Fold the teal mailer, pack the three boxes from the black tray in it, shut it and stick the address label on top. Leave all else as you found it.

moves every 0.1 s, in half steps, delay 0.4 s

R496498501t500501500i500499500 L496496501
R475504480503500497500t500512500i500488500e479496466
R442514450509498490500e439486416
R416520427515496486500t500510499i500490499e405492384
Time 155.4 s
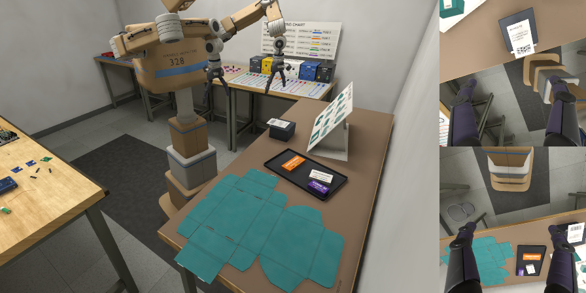C533 R492606523500600500578500563126t500426646i500574647e451524491 L574614567500600500422500437126t500575646i500426647e565514613

R403522421517496486500t500507499i500490499e387510380
R406522424515498486500t500506500i500489500e380526395
R410522427512500487500t500505500i500488500
R412522428512500487500t500506500i500488500
R408524425512502487500t500507500i500488500
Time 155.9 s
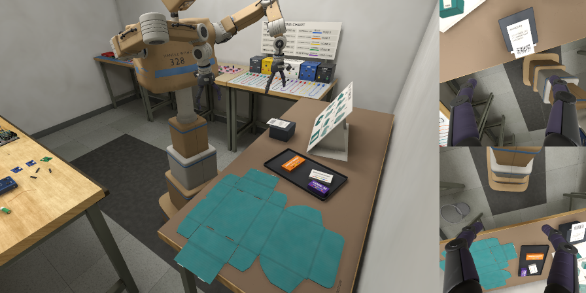C533 R481610513507600507576490564104t500439646i500560647e440523477 L574613567500600500422500437126t500575646i500426647e565514613

R408524425511504485500t500508500i500488500
R410522426509504484500t500508500i500488500
R428516442506504487500t500508500i500488500 L497498501
R463506472t500508500i500488500
Rt500509500i500488500
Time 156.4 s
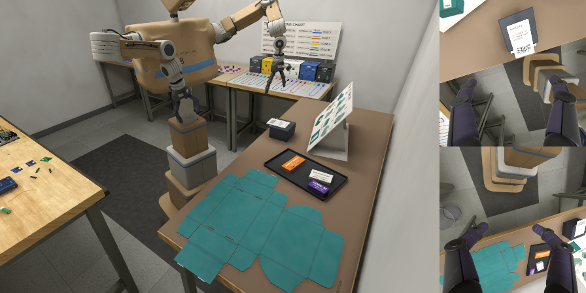C533 R458616494520596518574473561076t500449646i500542647e405532455 L574613567500600500422500437126t500575646i500426647e565514614

Rt500512500i500488500
Rt500512500i500490500
Rt500512500i500495500
Rt500512500i500496500
R495496503t500506500i500498500
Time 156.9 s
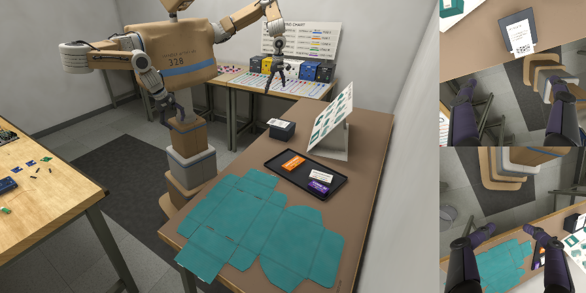C533 R447619485527594522573465559044t500463646i500524647e379539453 L574613567500600500422500437126t500575646i500426647e565514613

Rt500507497i500486495
Rt500505500i500499500
Rt500507498i500491496
Rt500513495i500484492
Rt500499501i500505502
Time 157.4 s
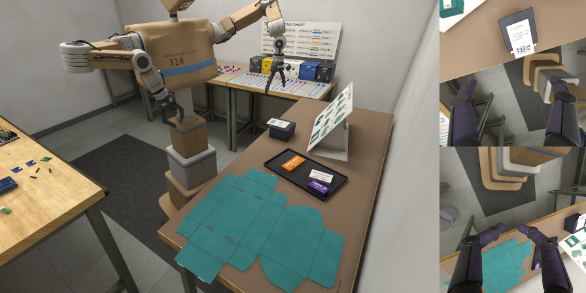C533 R447619485527594521573466559019t500480646i500515647e379538453 L574613567500600500422500437126t500575646i500426647e565514613

L501496504500496500500
L505492510499490497500
L511490518499482497500
L519486527497472497500e495492522
Ri500501500 L524484537497460497500e492490531
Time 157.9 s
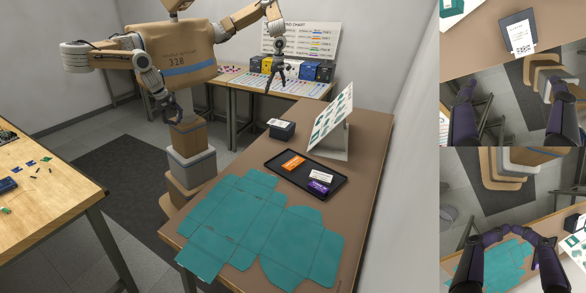C533 R447619485527594521573466559003t500487644i500507644e379538453 L574614567500600500422500437126t500575646i500426647e565514613

L526482544495450494500e491492541
L524484550495442496500e491496549
L524484556492434498500e488498557
L519490559489426501500e486504563
L511496558488420505500e487516567
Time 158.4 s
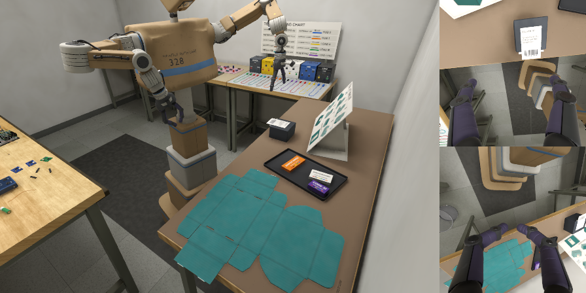C533 R447619485527594521573466559014t500484646i500515647e379538453 L580611574503600498443500418126t500575646i500426647e564513622

L502504555487416508500e487526567
L490512545485414514500e486532565
L477522533483410520500e487540561
L467530519484410524500e489550555
L456534501485414529500e494562546
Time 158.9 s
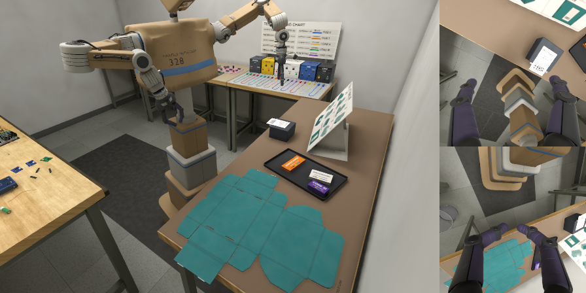C533 R447618485527594521573466559014t500484646i500515647e379538453 L584609587504600491498491400126t500575646i500426647e561514636

L445538483485416535500e497570535
L434538462485420541500e502580526
L427534446488428544500e510584509
L420526429492434546500e516584490
L416520421496442545500e520580475
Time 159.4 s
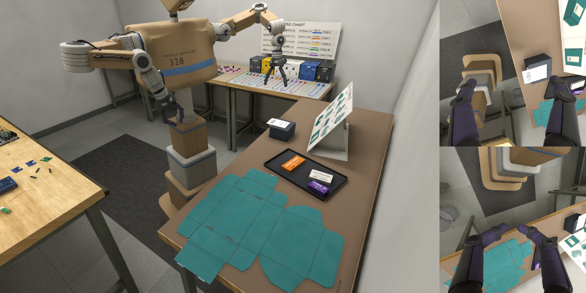C533 R447618485527594521573466559014t500484646i500515647e379538453 L575618590494597475577488437126t500575646i500426647e558530654

L413512416500448546500e522578463
L414502414503456543500e527558448
L415494419509462538500e531540434
L418486426514466534500e531524428
L425484439518470529500e528516423
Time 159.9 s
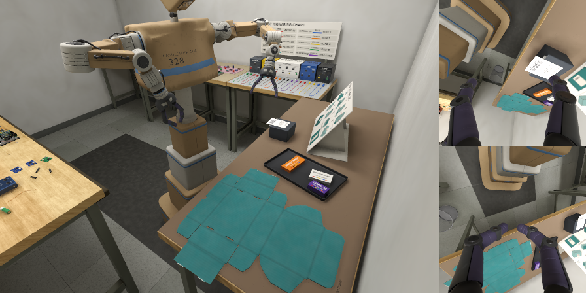C533 R447618485527594521573466559014t500484646i500515647e379538453 L557624574477589462597518484126t500575646i500426647e560546653

L432482449520474523500e527500422
L443484461522476515500e523488428
L455486471522478509500e519482426
L464486480522478505500e515474433
L473488485520478502500e512468437
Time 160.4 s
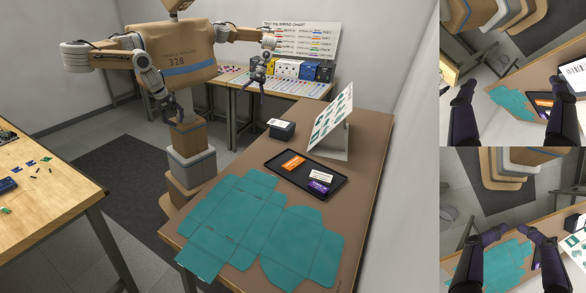C533 R447618485527594521573466559014t500484646i500515647e379538453 L537623555463585462587546518126t500575646i500426647e567556637

L483490493520480498500e507466444
L490490497518482495500e505464451
L496492501514484494500e504464461
L499494502512486495500e501470471
L501492503510488495500
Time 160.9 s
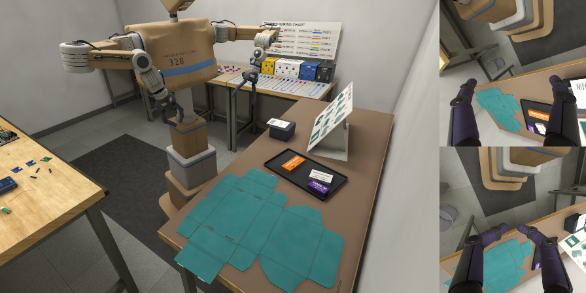C533 R447619485527594521573466559014t500484646i500515647e379538453 L527620549465589471578545543126t500575646i500426647e572551620

L501496504508492496500
L501496503503496497500e499488489
L499496502501498498500
hold
hold
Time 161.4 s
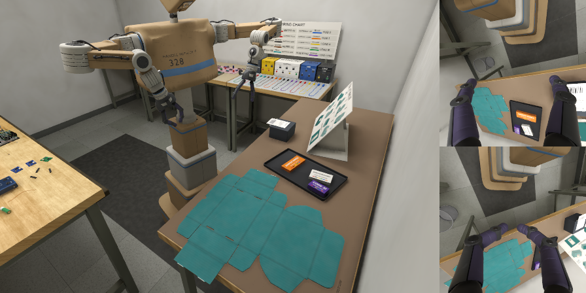C533 R447619485527594521573466559014t500484646i500515647e379539453 L527619549472593478574535558126t500575646i500426647e572543611

hold
hold
hold
L497496503
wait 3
R499500502e503510499 L497500501
R499510502e501534498 L497510501e501530498
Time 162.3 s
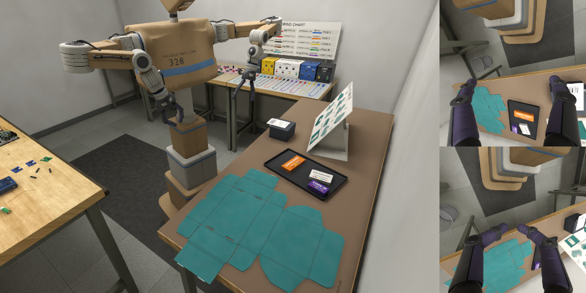C533 R447619485527594521573466559014t500484646i500515647e379538453 L527619549473594478573534559126t500575646i500426647e572541610

R497524501e499562497 L497526501e503560499
R497540501e498576499 L499540502e501576498
R499550502e500582500 L499550502e499580497
R499548502e502572501 L497546503e499570497
R499532502e502552501 L497532501e499552496
R497530501e502548501 L497530501e499548496
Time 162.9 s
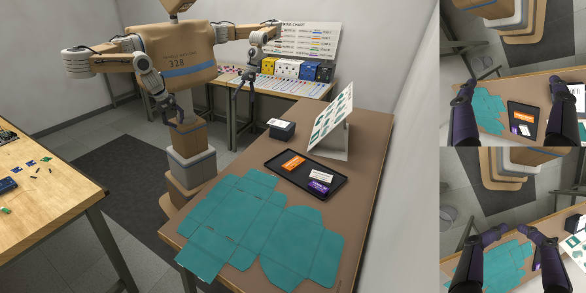C533 R447621485527594522573466559014t500484646i500515647e379545453 L527622549473594478573534559126t500575646i500426647e572547610

R497534503e502554501 L497534503e499552496
R497540503e502560501 L499540502e499558496
R499542502e504564501 L499542502e499562496
R499542502e504568501 L497542501e497568495
R499532502e506562502 L497532501e498560493
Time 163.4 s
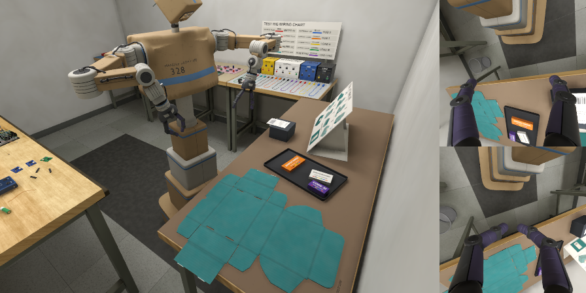C533 R447632485527594521573466559014t500484646i500515647e379561453 L527633549473594478573534559126t500575646i500426647e572563610

R497516501e506548500 L499518502e498546493
Re506528500 Le498526493
R499498502
hold
hold
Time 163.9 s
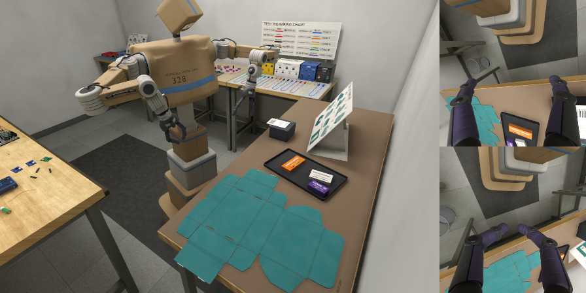C533 R447643485527594521573466559014t500484646i500515647e379578453 L527643549473594478573534559126t500575646i500426647e572579609

hold
Lt500492504i500504502
Lt500463510i500514506
Lt500431507i500537510
Lt500411489i500557507
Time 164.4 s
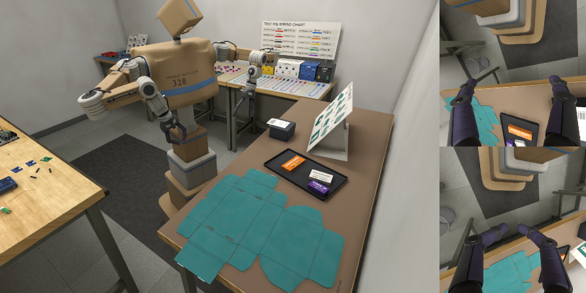C533 R447644485527594521573466559014t500484646i500515647e379581454 L527644549473594478573534559126t500575646i500426647e572582609

Lt500425476i500544504
Li500526500
Lt500482488
Lt500493495i500520498
Lt500497496i500528489
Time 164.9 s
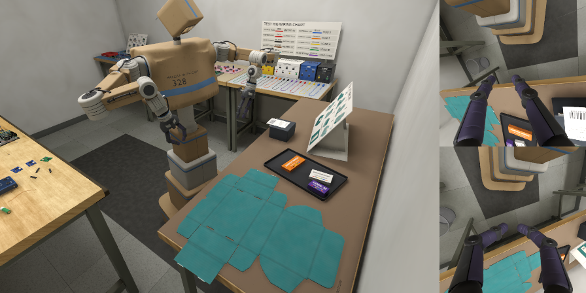C533 R447644485527594521573466559014t500484646i500515647e379581454 L527644549473594478573534559006t500491650i500469657e572582609

Lt500510501i500525473
Lt500519501i500519457
Lt500519501i500513461
Lt500518504i500512469
Lt500506500i500498490
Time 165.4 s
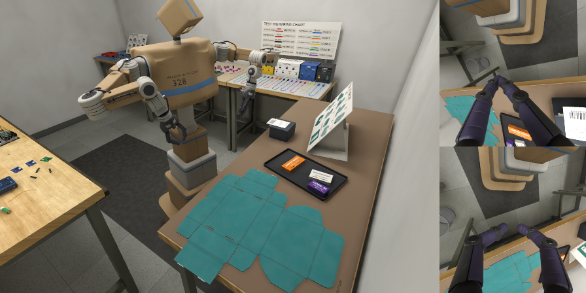C533 R447644485527594521573466559014t500484646i500515647e379581454 L527644549473594478573534559000t500481645i500474655e572582609

Lt500502500i500498497
Li500500496
Rt500504501i500500501 Lt500499500i500501496
Rt500518501i500496502 Li500501497
Rt500538495i500496507 Lt500499501
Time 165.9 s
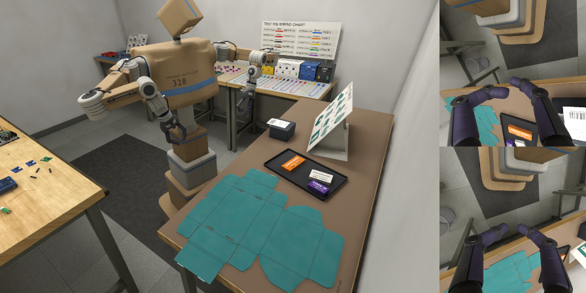C533 R447644485527594521573466559014t500484646i500515647e379581454 L527644549473594478573534559000t500502645i500487612e572582609

Rt500547486i500497508 Li500501499
Ri500494505
Rt500524486i500487500 Lt500499500i500501499
Rt500517488i500491500
Rt500515489i500487499
Rt500504495i500476490
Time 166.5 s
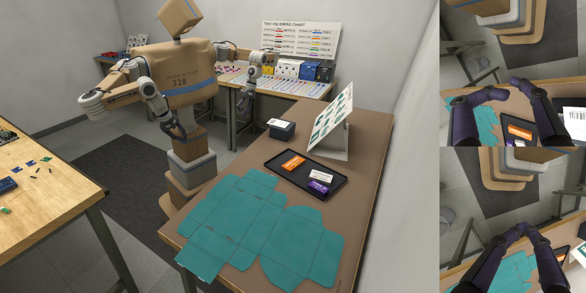C533 R447644485527594521573466559000t500517646i500526657e379581454 L527644549473594478573534559000t500501646i500488609e572582609

Rt500490500i500474474
Rt500485500i500482457
Rt500481501i500488460
Rt500482504i500487466
Rt500492501i500499486
Ri500501495
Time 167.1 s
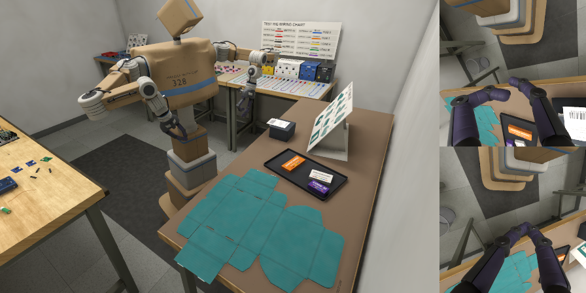C533 R447644485527594521573466559000t500517644i500525653e379581454 L527644549473594478573534559000t500500646i500488608e572582609

Rt500499501i500500498
Rt500501501 B502498501
Ri500499499 B506492503
B512485507
B518477511
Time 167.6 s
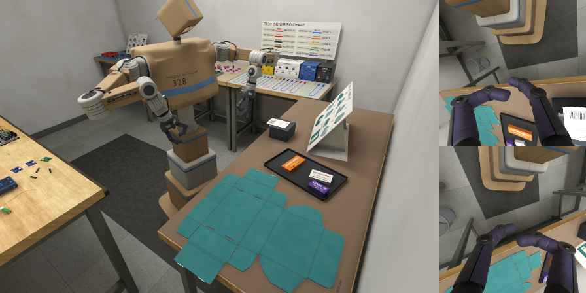C533 R447644485527594521573466559000t500498645i500513610e379581454 L527644549473594478573534559000t500500646i500488608e572582609

B524470514
Rt500501500i500499499 B530463517
B535457520
B539452522
B542449523
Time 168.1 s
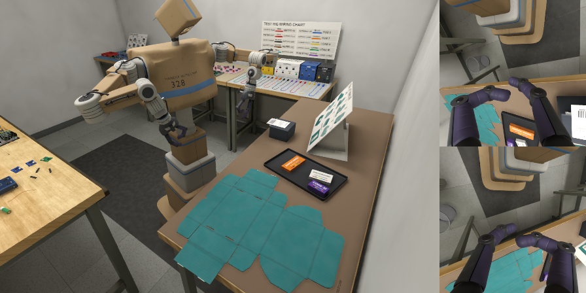C533 R447644474526594522572466561000t500499646i500512609e380581441 L526644541474594477571534561000t500500646i500488608e568582601

B546445526
B546444526
B546443526
B546444526
B544447525
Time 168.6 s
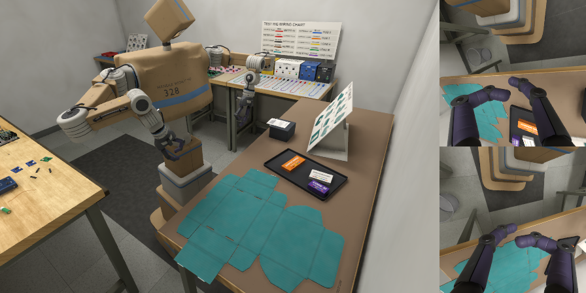C533 R449644447525594524567466566000t500500646i500511608e384581413 L522644519476594476567534566000t500500646i500488608e561582585

B541449523
B539452522
B534459519
B530463517
B524470514
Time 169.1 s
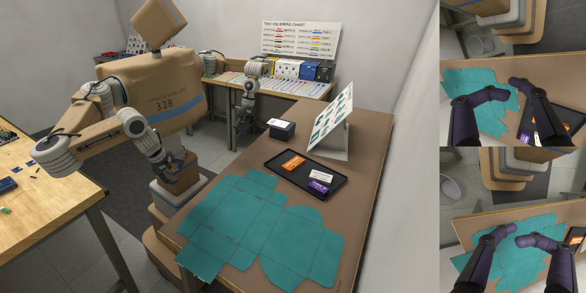C533 R453644412522594526561466572000t500500646i500511608e392581372 L520644490478594474561534572000t500500646i500488608e553582560

B517478510
B512485507
hold
hold
hold
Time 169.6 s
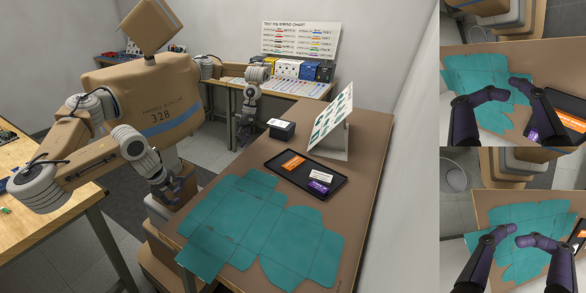C533 R458644388521594528556466575000t500500646i500511608e400581343 L520644471480594473556534575000t500500646i500488608e548582542

hold
hold
R495538484500498500500e485504500 L488536490500498500500e501508490
R488576471500496500500e471508499 L478574483500496500500e502516482
R485596462500496500500e466522502 L476594478500496500500e500530473
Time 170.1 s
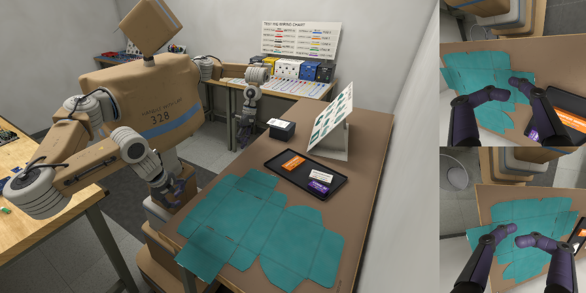C533 R459644386520594527556466576000t500500646i500511608e402581338 L520644469480594472556534576000t500500646i500488608e547582538

R485592462501496498500 L478592478500496500500e494546473
R486586464498496499500 L478586483500496500500e491550476
R488578471498496499500 L481578486499496497500
R492560485 L488558492
R495538494 L494538498498498499500
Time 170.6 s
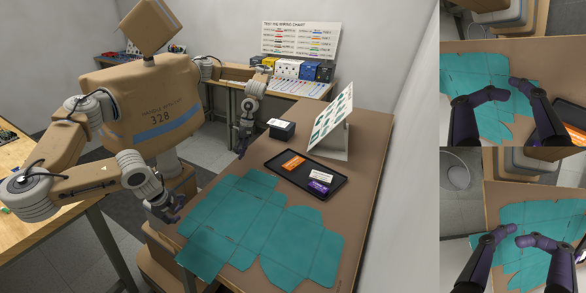C533 R457659380519594529554466577000t500500646i500511608e397583338 L517659465480594472554534577000t500500646i500488608e547585535

R497516501 L497518503
hold
hold
Rt500498502 Lt500502501
hold
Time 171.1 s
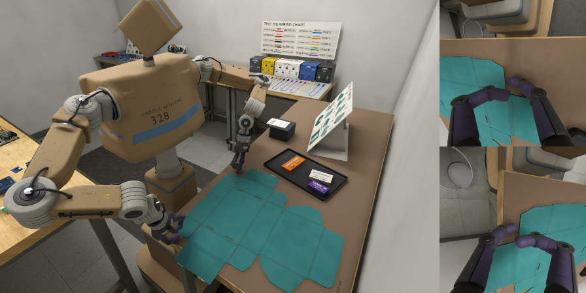C533 R455675375519594529552466578000t500501645i500511608e394591340 L514675462481594472552534578000t500499646i500488608e545596531

R501502504 L497502501t500502502
R501504504t500497502 L497504501t500503502
R501504504
Rt500495503
Lt500504503
Lt500505503
R502504507t500494504 L496504499
R507502513t500493504 L492502491t500506503
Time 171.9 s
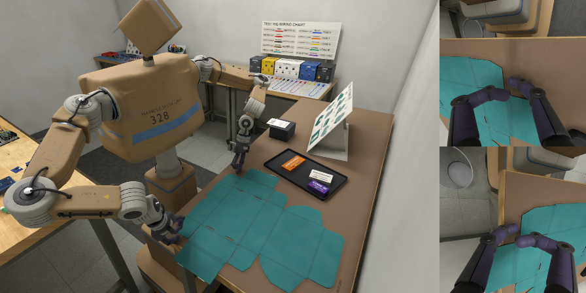C533 R455675375519594528552466578000t500503645i500511608e394591340 L514675463481594471552534578000t500498645i500488608e545596532

R511500518 L488500484
R516498522t500493504 L486498477t500506503
R515498519t500493504 L488498479
R510500516 L490498486t500505503
R505500510
R505492510t500496502 L495490496t500502502
R505480510 L495480496
R505470510t500499501 L495470496t500499500
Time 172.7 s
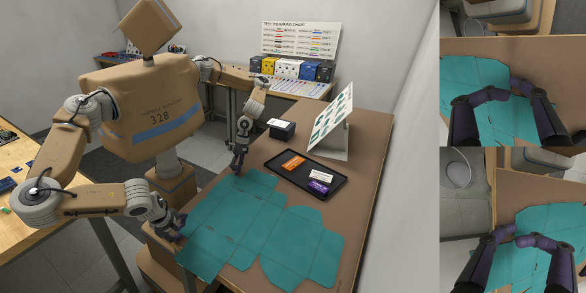C533 R458674377519594528552466578000t500499647i500511608e397592340 L512674459481594472552534578000t500502647i500488608e545597527

R501462509t500502500 L495462496
R503460511t500503499 L492460493
R505460516t500506497 L489460488t500497499
R512464521t500507497 L486464483t500495498
R516466524t500508496 L484468478t500494498e507472464
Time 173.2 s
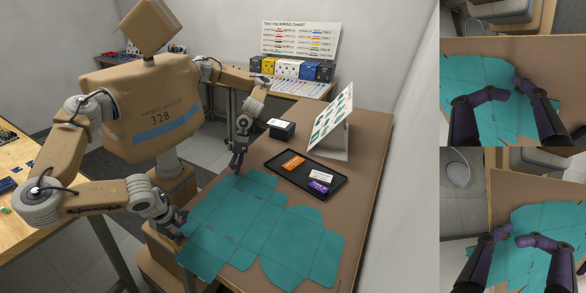C533 R459671378519594529552466578001t500493650i500511608e398591340 L512671458481594472552534578000t500505649i500488608e546595526

R519470531 L479470473t500493497e506468456
R524474537t500509496 L475474465t500492496e503472451
R530484545t500509496 L470482457t500490496e497488444
R532492550t500506497e553496511 L467494452t500491496e491502441
R532500550e557500514 L466502454
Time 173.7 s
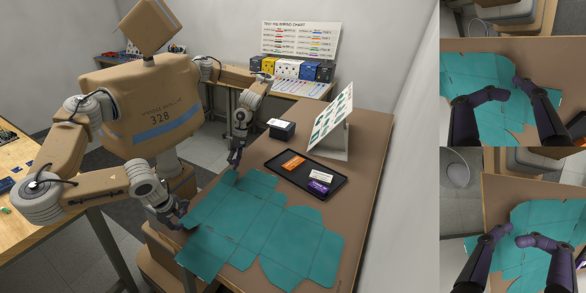C533 R460662381518594528552467578001t500493649i500511608e401587339 L509662455481594472552534578002t500507650i500488608e547590520

R531506549e555506517 L468508456t500501501
R527518548t500495504e550516520 L468518456
R525528546 L471528459
R523538541t500493506 L473538464t500506504
R522542536t500493504 L476546469t500507505
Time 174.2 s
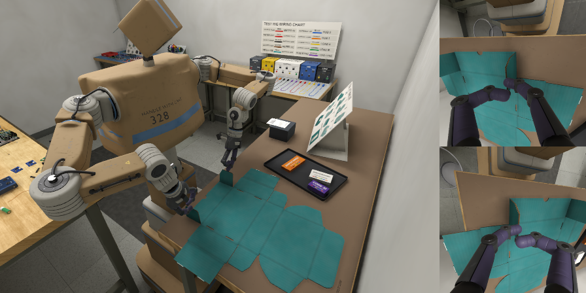C533 R468658393519594529552466578000t500509640i500511608e415586342 L502658444481594471552534578000t500491641i500488608e546586504

R518546531t500493503 L479548474t500507504
R511546524t500494503 L483546480t500507503
R505532516 L490530491t500507503
L497510497t500506502
L499502502t500506502
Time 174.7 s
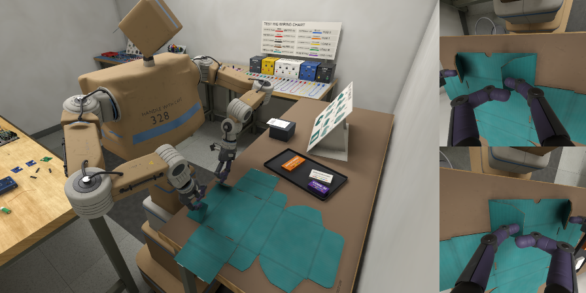C533 R474666402519594529552466578000t500503645i500511608e423591347 L496666434481594472552534578000t500494644i500488608e541592495

L499502502
R499498504 L501496504
R492472493 L508470515t500505503
R482442478 L518442531
R468426454 L531426549t500501501
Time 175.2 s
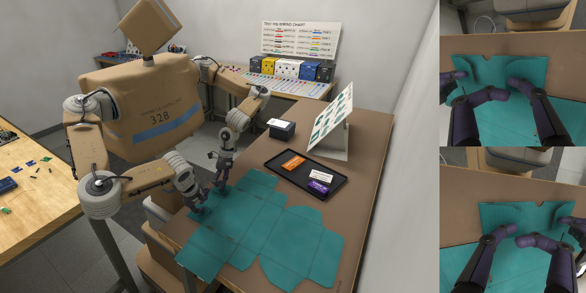C533 R476672405519594528552466578000t500500646i500511608e425596349 L494672431481594471552534578000t500500646i500488608e538596493

R459432439t500500499 L541432563t500499500e538438560
R468450423t500502498 L559450560t500496498e536436572
R484470411 L576470551t500496498
R504496401t500502499 L595496538
R522514398 L603514524
